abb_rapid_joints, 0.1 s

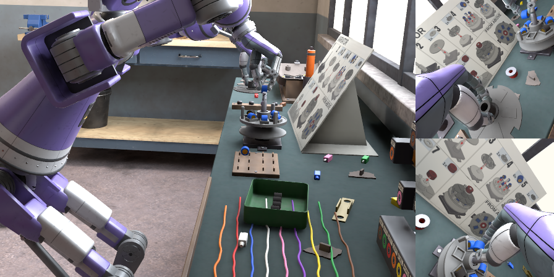R joints 150 5 -98 98 78 -94 88, 504 62 150, -1 -24 -97, 100 -2 0, 3, tips 15 33 125, 16 58 126, 7 45 63, -11 43 56. L joints 103 85 -55 118 93 -66 3, 474 308 113, 0 0 -100, -87 50 0, 16, tips 15 -30 124, 23 -61 125, 6 -61 125, -10 -43 55. Torso joints 300. Base. Camera 448 -1292 400, -7 96 -29, 100 7 2
T_ROB_R: MoveAbsJ [150.1,5.0,-98.4,98.5,77.8,-94.1,87.6], vmax, fine, tool0;
T_ROB_R: g_MoveTo 3.4;
T_ROB_R: Set_thumb [15.4,33.3,124.5];
T_ROB_R: Set_index [16.5,58.2,125.9];
T_ROB_R: Set_middle [6.6,45.0,62.8];
T_ROB_R: Set_ring [-10.7,42.9,55.9];
T_ROB_L: MoveAbsJ [103.2,85.1,-55.4,118.3,92.7,-65.9,3.4], vmax, fine, tool0;
T_ROB_L: g_MoveTo 15.6;
T_ROB_L: Set_thumb [14.7,-30.3,124.2];
T_ROB_L: Set_index [23.5,-61.0,125.3];
T_ROB_L: Set_middle [5.8,-60.8,125.2];
T_ROB_L: Set_ring [-10.0,-43.2,55.4];
Set_torso [299.7];
Set_base [0.0,0.0,0.0];

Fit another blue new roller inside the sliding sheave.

T_ROB_R: MoveAbsJ [148.1,4.8,-101.3,100.5,75.5,-91.8,90.8], vmax, fine, tool0;
T_ROB_R: g_MoveTo 0.0;
T_ROB_R: Set_thumb [16.1,45.1,120.7];
T_ROB_R: Set_index [18.0,45.8,121.6];
T_ROB_R: Set_middle [6.5,45.1,62.8];
T_ROB_R: Set_ring [-10.3,42.6,56.2];
T_ROB_L: MoveAbsJ [103.2,85.2,-55.4,118.4,92.8,-65.8,3.4], vmax, fine, tool0;
T_ROB_L: g_MoveTo 1.2;
T_ROB_L: Set_thumb [16.5,-49.4,118.1];
T_ROB_L: Set_index [21.8,-52.0,122.3];
T_ROB_L: Set_middle [5.6,-50.0,120.3];
T_ROB_L: Set_ring [-10.0,-43.2,55.3];
Set_base [0.2,-0.2,0.0];
